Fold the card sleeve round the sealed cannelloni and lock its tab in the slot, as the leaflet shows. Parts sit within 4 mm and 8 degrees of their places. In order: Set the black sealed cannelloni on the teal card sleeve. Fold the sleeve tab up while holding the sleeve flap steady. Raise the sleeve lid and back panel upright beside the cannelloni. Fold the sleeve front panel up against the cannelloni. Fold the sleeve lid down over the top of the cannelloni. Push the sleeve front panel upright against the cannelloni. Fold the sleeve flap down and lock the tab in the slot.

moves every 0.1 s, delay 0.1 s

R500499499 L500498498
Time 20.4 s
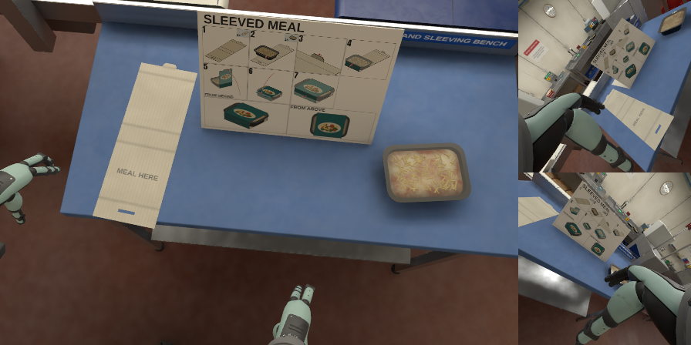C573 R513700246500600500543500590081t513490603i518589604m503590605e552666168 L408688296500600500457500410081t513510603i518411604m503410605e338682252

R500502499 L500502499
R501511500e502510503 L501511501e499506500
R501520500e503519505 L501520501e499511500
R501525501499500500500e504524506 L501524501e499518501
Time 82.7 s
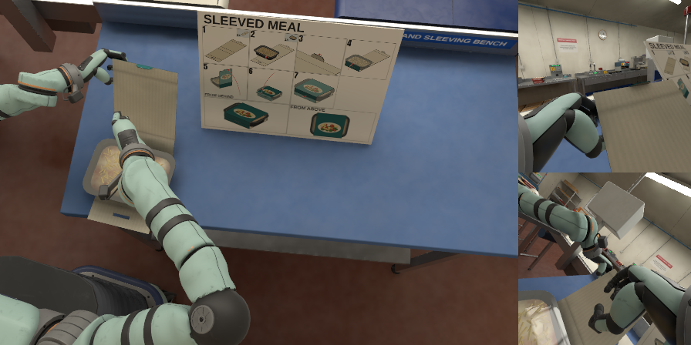C573 R430729340480591537471459586014t514521591i514558592m505536562e485678245 L426738381573568501477526406000t514467590i517458591m505463557e319738341

hold
hold
hold
hold
hold
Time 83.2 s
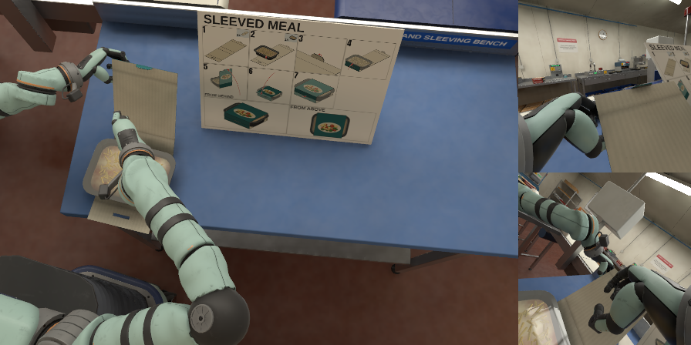C573 R430729340480591536471459587014t514521591i514558592m505536562e485678245 L426738381573568501477526406000t514467590i517458591m505463557e319737341

B499500500
Li500502499 B497500500
B495500500
B494499500
B493499500
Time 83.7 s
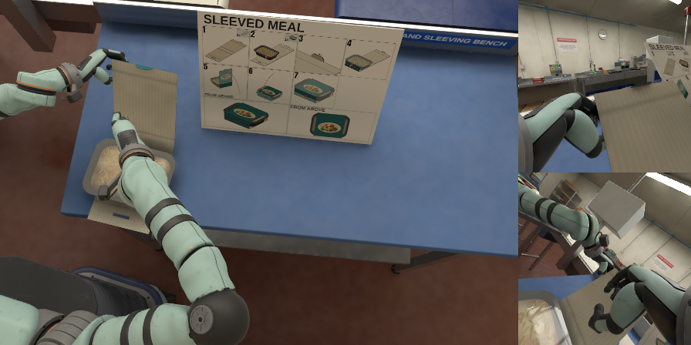C573 R430730339480591536471459587014t514521591i514558592m505536562e485678244 L425738381573568501477525406000t514467590i517458591m505463557e319737340

B491500500
B490500500
B490499500
R498498499 B490499500
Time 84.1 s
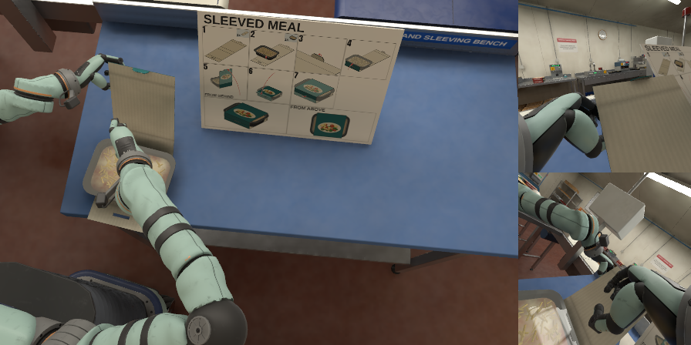C573 R429729335480591536471459587014t514521591i514558592m505536562e484678240 L424738377573568501477526406000t514467590i516458591m505463557e318737336

B490499500
B490499500
B491499500
B492500500
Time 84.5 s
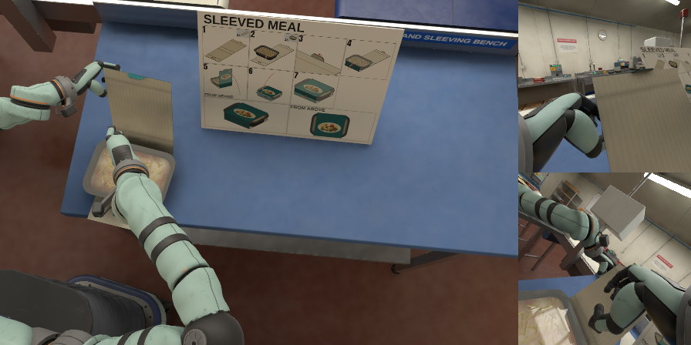C573 R428729331480591536471459587014t514521591i514558592m505536562e483678236 L423738373573568501477526406000t514467590i516458591m505463557e317737332

B492500500
B493500500
B495499500
B496499500
